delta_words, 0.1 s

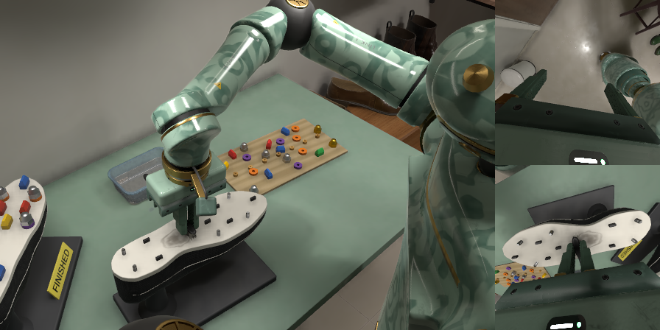R -84 602 547, -6 100 6, -81 -1 -59, 11. L 43 487 -128, 0 100 0, 23 0 97, 110. Base. Camera 787, 1 66 75, 100 -2 0

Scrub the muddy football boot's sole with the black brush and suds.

R right 4 down 1 away 7 tipaway 0 close 11 L right 0 B500500500
